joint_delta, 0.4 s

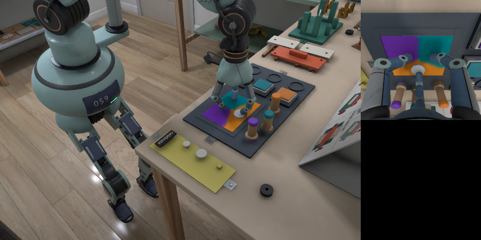R joints -20 31 96 -6 43 -38, 471 181 22, 1 0 -100, 47 88 1, 47, tips 0 -29 146, 25 15 146, -33 14 148. Torso joints 206. Base. Camera 822 -319 541, -55 47 -69, 70 70 -9

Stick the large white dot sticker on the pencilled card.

R522497510510497470486t500500500i499500500m511502499 B500500500
